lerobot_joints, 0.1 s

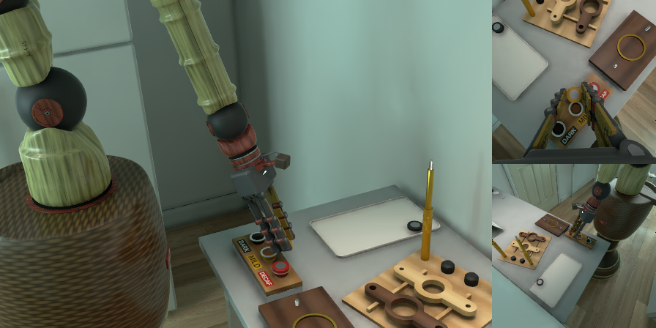R joints -6 -12 71 105 80 -13 132, 450 -19 847, 33 -19 -92, -48 -88 1, 33. Torso joints 258. Camera 366 -1098 1584, 2 89 -46, 100 -6 -8
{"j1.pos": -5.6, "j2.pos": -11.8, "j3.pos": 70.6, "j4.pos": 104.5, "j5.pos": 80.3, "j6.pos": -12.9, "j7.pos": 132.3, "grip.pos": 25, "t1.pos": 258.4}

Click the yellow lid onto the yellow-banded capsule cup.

{"j1.pos": -6.0, "j2.pos": -12.4, "j3.pos": 71.1, "j4.pos": 104.7, "j5.pos": 80.2, "j6.pos": -13.0, "j7.pos": 132.6, "grip.pos": 22, "t1.pos": 258.4}
